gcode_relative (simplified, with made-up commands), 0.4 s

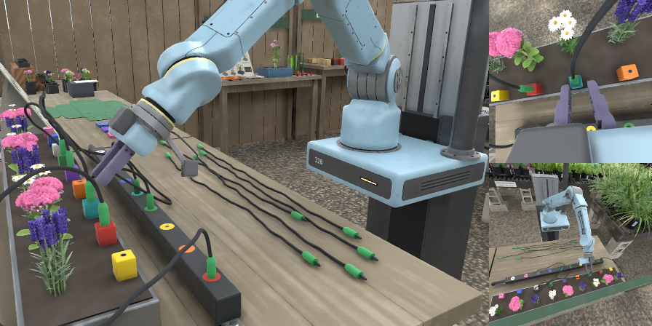R 776 194 148, 72 4 -69, 1 -100 -4, 24. Base. Camera 886 800 352, -47 -83 -30, -87 49 0

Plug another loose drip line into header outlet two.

G91 G1 X-54.7 Y1.3 Z53.4 A4.4 B10.4 C-12.1 S23.9
